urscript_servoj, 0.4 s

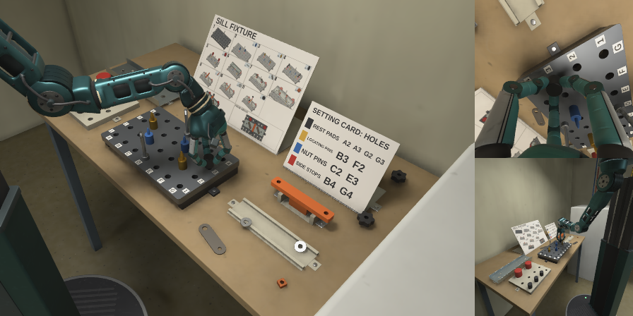R joints 80 24 73 -22 -63 -145, 131 -498 81, 0 -1 -100, 35 94 -1, 22, tips 0 -18 152, 17 10 152, -17 10 153. Torso joints 824. Base. Camera -673 -492 776, 75 -8 -66, -9 -100 1
servoj([1.3965, 0.4198, 1.2807, -0.3793, -1.0937, -2.5370])
rq_move(217)
set_thumb([0.000, -0.018, 0.152])
set_index([0.017, 0.010, 0.152])
set_middle([-0.017, 0.010, 0.153])
set_torso([0.824])
set_base([0.000, 0.000, 0.0000])

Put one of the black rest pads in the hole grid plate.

servoj([1.3966, 0.4215, 1.2455, -0.3861, -1.0626, -2.5231])
rq_move(242)
set_thumb([0.000, -0.002, 0.144])
set_index([-0.003, -0.001, 0.140])
set_middle([0.004, -0.004, 0.140])
set_base([0.000, 0.000, 0.0002])
